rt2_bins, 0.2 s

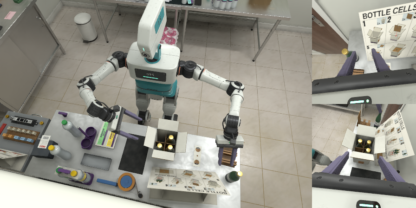R 523 11 351, -4 71 -71, 100 6 0, 101. L 588 515 250, 59 12 -80, 15 -99 -4, 53. Base. Camera 866 207 1315, -47 -12 -88, -20 98 -2

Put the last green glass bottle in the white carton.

0 128 128 128 128 128 128 54 130 153 124 127 118 154 150 128 128 128
